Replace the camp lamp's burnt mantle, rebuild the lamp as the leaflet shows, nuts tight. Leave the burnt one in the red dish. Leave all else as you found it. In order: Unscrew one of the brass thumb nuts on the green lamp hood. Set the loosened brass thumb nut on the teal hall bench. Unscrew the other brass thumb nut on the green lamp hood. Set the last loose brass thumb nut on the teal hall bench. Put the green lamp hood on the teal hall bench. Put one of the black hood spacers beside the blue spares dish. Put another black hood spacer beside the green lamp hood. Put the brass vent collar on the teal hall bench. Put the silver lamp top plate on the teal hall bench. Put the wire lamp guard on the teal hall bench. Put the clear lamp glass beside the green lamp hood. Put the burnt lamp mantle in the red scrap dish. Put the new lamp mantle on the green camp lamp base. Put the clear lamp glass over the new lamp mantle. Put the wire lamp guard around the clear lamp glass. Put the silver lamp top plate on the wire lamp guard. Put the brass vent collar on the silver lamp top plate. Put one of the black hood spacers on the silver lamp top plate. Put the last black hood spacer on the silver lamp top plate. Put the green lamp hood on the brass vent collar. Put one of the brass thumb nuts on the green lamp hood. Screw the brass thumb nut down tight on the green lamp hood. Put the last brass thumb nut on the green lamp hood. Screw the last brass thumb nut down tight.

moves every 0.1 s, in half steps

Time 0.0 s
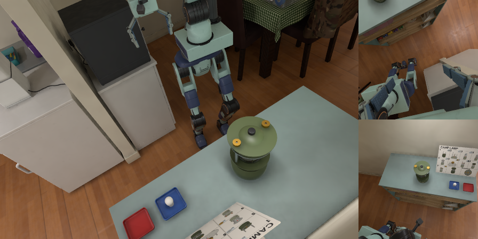C550 R451622459500600500406500465138e486544539

hold
hold
Re488502506
Re478504510
hold
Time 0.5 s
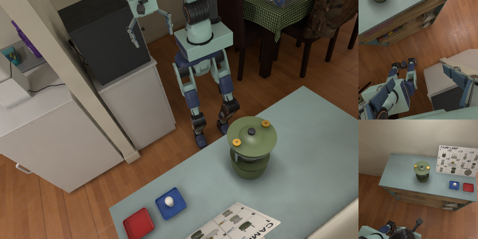C550 R451622459500600500406500465138e484545540

hold
hold
B501499500
B504496500
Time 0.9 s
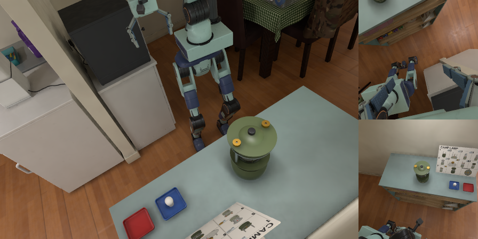C550 R451622459500600500406500465138e483545540

B511491500
B518484500
B524478500
B530473500
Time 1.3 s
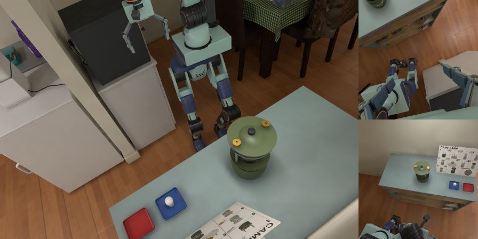C550 R446622448500600500406500465138e480545532

B534470500
B537467500
B539465501
B540465501
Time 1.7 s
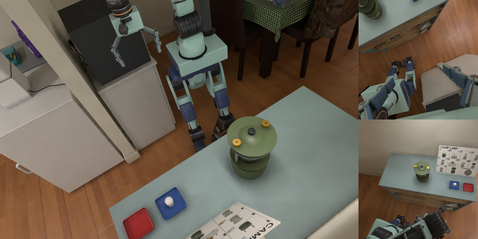C550 R438622428500600500407500464138e472545512

B539465500
B536467500
B534469500
B531473500
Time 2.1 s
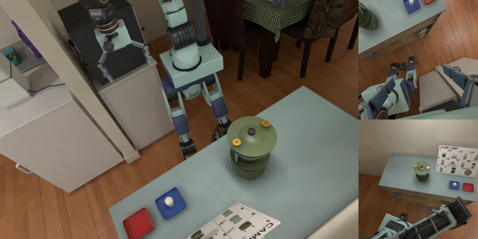C550 R431622410500600500407500464138e464545492

B525478500
B519483500
B512488500
B506495500
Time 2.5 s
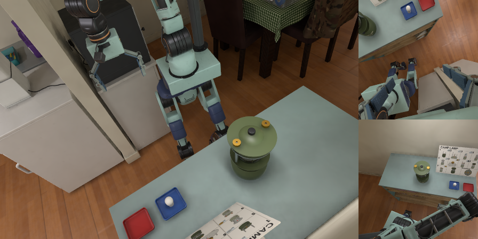C550 R427622399500600500407501465138e460545481

hold
hold
hold
hold
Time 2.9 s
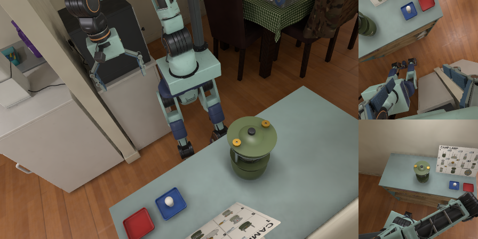C550 R427622399500600500407500464138e460545480

hold
R512496496500498500460
R526492490500496500460
R552494482500496500460
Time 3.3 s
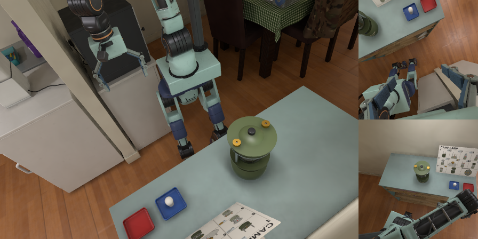C550 R431621398500600500407500463126e460545481

R576498474500494500460
R592504469500494500460
R596506467500494500460
R598510465500494500460
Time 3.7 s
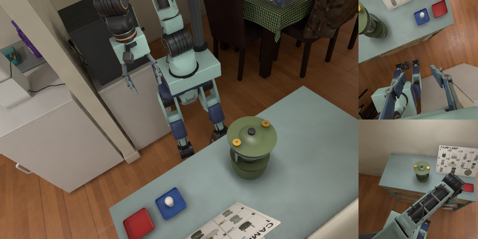C550 R448622392500600500409500459077e461544479

R600510465500496498460
R598512467500496498500
R598512467498496498500
R598514467498496498500
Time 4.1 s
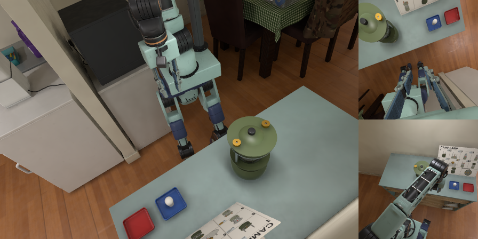C550 R473625384499600500410500456037e464543472

R598514465498496498500
R598516465500496498500
R598516465500496498500
R598516467498496498500
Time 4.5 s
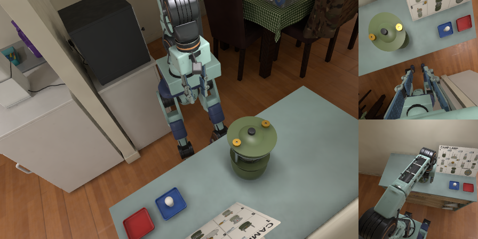C550 R494628377500600501411500454037e471543462

R598518467498496498500
R596520467498494500500
R596520465
R598520467500496498500
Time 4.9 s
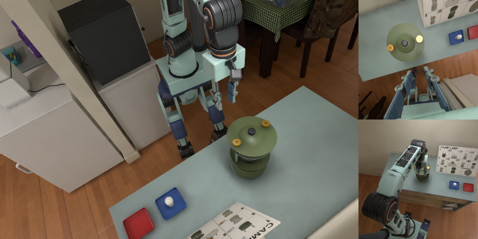C550 R515632370499600500413499451037e481545451

R596522467500496498500
R594526467498494498500
R594528469498494498500
R584530473498494498500
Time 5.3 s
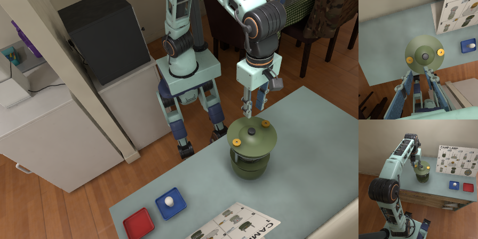C550 R536638363499600501415500447037e493549440

R570530474498494498500
R546526482
R524520492498496500500
R506510498
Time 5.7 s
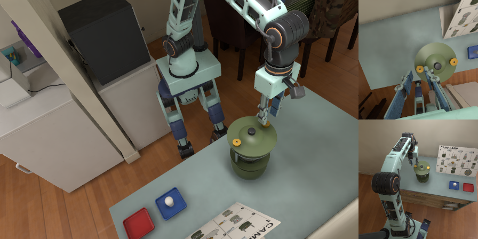C550 R544643360499600500417500445037e500553434

R500502500500500498500
hold
hold
R498502498500544500500e512502506
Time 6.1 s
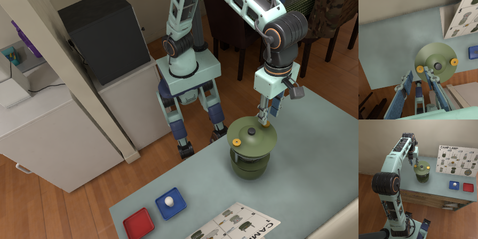C550 R544643360500600500415500448037e500553434

R496506498500586500500
R498506498500602500500
R496504498498604500500
R496504498498606498500
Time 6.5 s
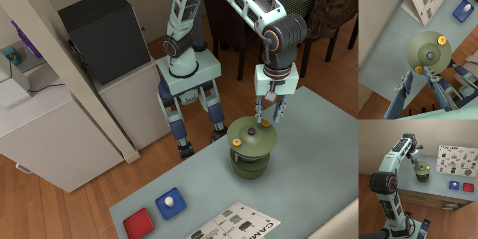C550 R544645360500600500402500522037e503554435

R496506498500604498500
R498506496500604500500
R500506498500604500500
R500506500500604500500
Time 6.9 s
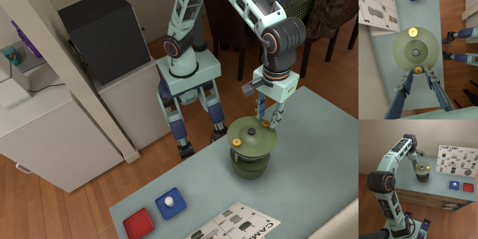C550 R543646359500600500446500584037e506555436

R498506500500604500500
R500506500498604498500e522506512
R500506500498604500500
R500506502500604500500
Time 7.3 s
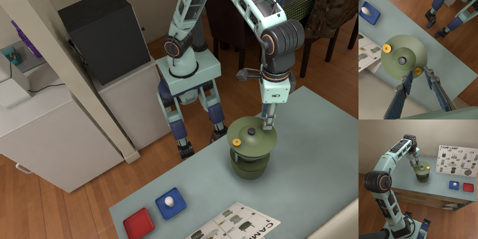C550 R543647359500600500521500598037e511556439

R500506500500596498500
R500504500500560500500
R500500500500522500500
hold
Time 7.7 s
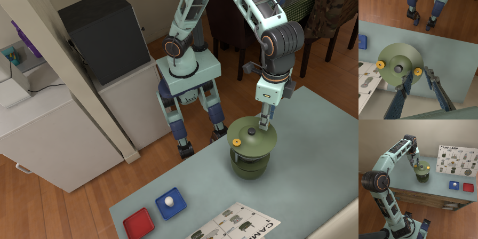C550 R543648359500600500555500583037e513557440

hold
R498504500
R498510500
R500510498
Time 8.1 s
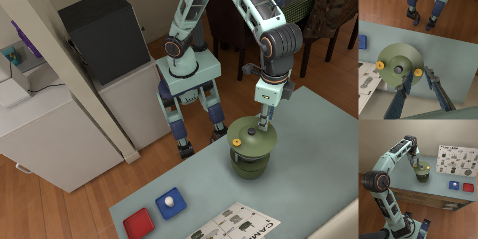C550 R543649359500600500555500583037e513557440

R500506498498500500482
R500504500
hold
hold
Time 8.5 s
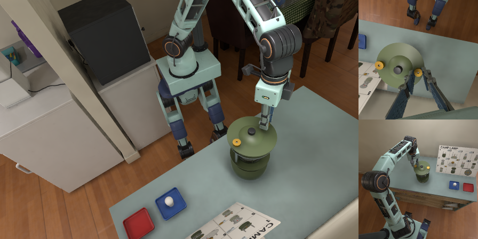C550 R543650359500600499555500583024e513557440

hold
hold
R500500500500490502493
R500500500500450502504
R500500500502406502500
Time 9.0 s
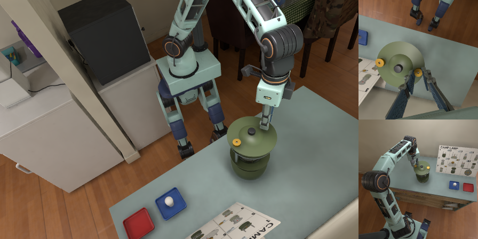C550 R543650359499600499542501591023e513557439

R500502500502384500500
R500502500502380500500
R500502500500378500500
R500502500500380502500
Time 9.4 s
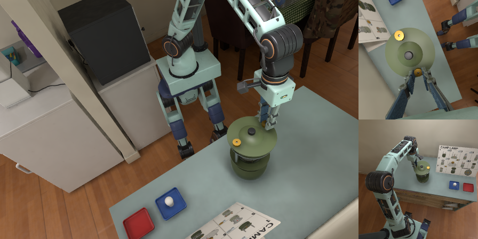C550 R543650359500600499456501590023e507555437

R500502498502382502500
R500502498502382502500
R500502498502382502500
R500502498500382502500
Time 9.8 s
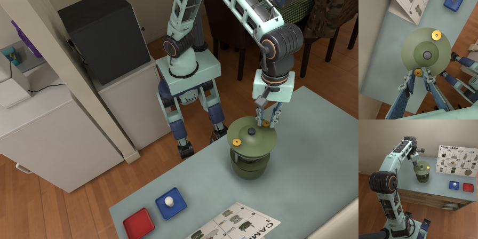C550 R543650359500600500406500534023e503555434

R500502498500378502500
R500502498502380502500
R500502498502380502500
R500502498500380502500e490498494
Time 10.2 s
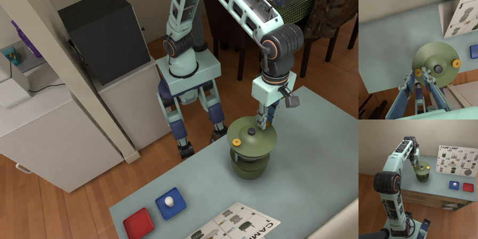C550 R543650359500600500422500438023e500554432

R500502498500380500500
R500502498500380502500
R500502498500380502500
R500504498500380502500
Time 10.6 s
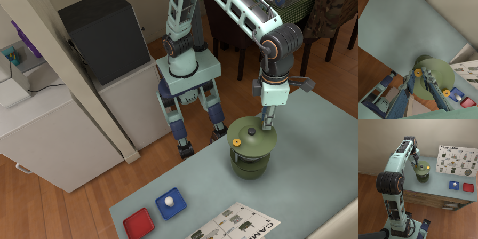C550 R543650359500600500500500400023e497554430

R500504498502380502500
R502504498502380502500
R502504498500382502500
R500504498500380502500
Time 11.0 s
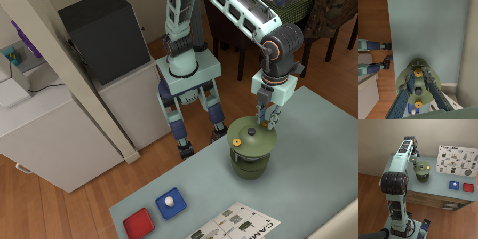C550 R543650359500600500578500438023e493554428

R500504498500380502500
R500504498502388502513
R502504498502430500500
R502504498500476500500
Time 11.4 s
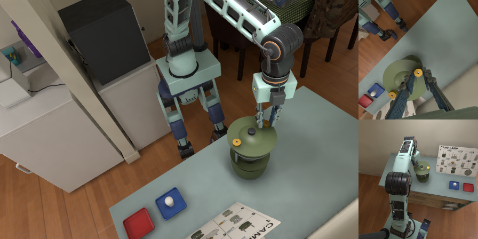C550 R543650359500600500600500507030e491555425

hold
R498500502500500500500
hold
R500500500
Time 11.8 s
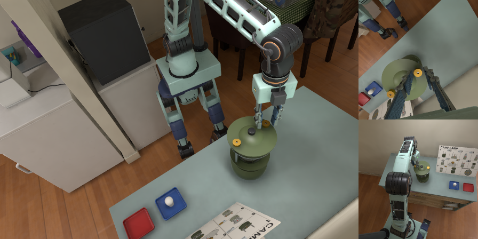C550 R543650359500600500600500509036e490555426

R500500500
hold
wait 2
R500500500500508500500
R500498500500550500500
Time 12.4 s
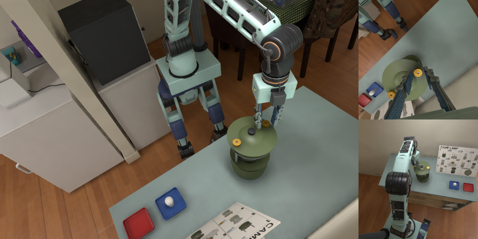C550 R543650359500600500600500502036e491555426

R500498502500594498500
R500498502498616498500
R498500500498620500500
R500500500500620498500e522500514
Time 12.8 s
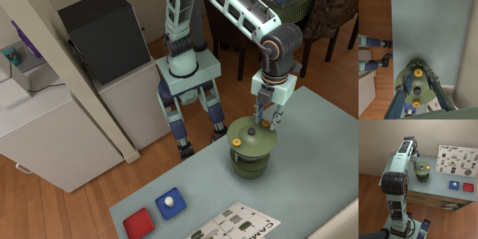C550 R543650359500600500567500426036e493554428

R502500500500620498500
R502498500498618498500
R500500500498620500500
R498500500500620498500
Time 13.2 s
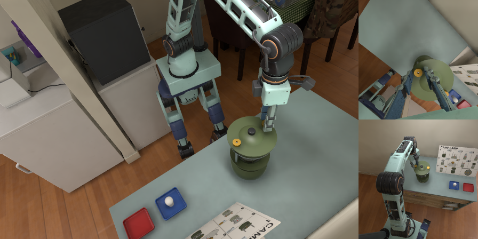C550 R543650359500600499484499401036e497554431

R500500500500620498500
R500500498500620498500
R502500500500620498500
R500500500500620498500
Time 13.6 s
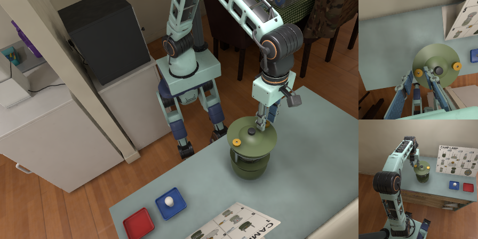C550 R543650359500600500413500451036e500554432

R498500500500620500500
R500502500500620500500
R500502500500618498500
R500500500498618498500
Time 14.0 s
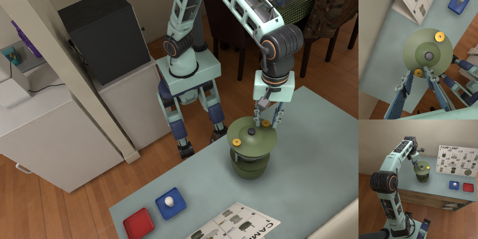C550 R543650359500600500407500538036e503555434

R500500500498620500500e524504514
R502500500500618500500
R500500500500620498500
R498500500500622498500
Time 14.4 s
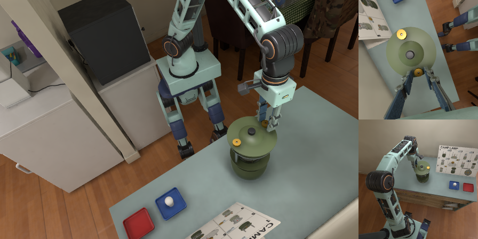C550 R543650359500600500471500596036e508556437

R500500500500618498500
R502500500498620500500
R500498500498610500500
R498500502500570500500
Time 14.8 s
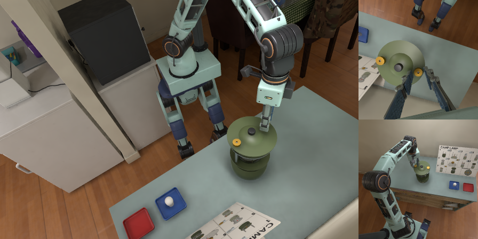C550 R543649359500600499551501586036e512557439

hold
R500500500500504500500
hold
hold
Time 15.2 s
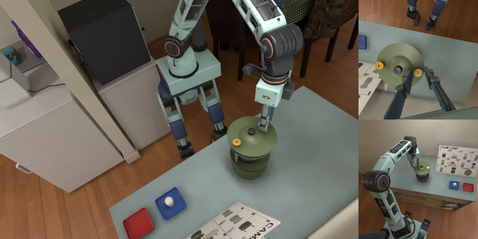C550 R543650359500600500555500583036e513557439

R500500498500498500483
hold
hold
hold
